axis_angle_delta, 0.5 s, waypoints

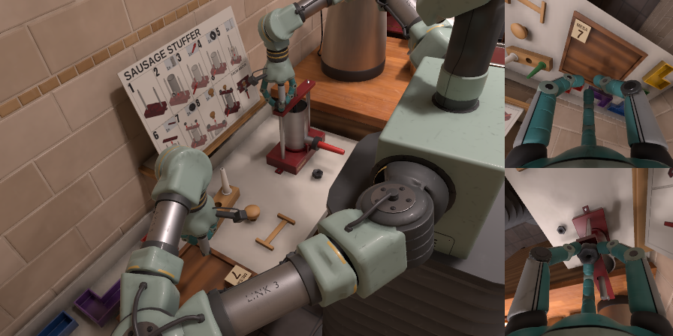R 496 -263 260, 0 0 -100, 61 -80 0, 27, tips 0 -21 145, 19 11 145, -19 10 145. L 409 258 257, 13 -8 -99, -77 62 -15, 17, tips 0 17 146, 14 -9 146, -14 -8 146. Base. Camera 1 602 921, 43 -60 -68, -85 -51 -10

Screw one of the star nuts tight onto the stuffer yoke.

right position: 0.0 -0.1 0.2; rotation: 0.00 0.01 -1.00 33.0; gripper: 1.2; thumb: 0.0 1.8 -0.9; index: -2.3 -1.2 -1.4; middle: 2.1 -1.4 -1.3
left position: 0.0 0.0 0.0; gripper: 1.7; thumb: 0.0 -0.1 0.0; index: 0.0 0.0 0.0; middle: 0.0 0.0 0.0
base: 0.0 0.0 0.0
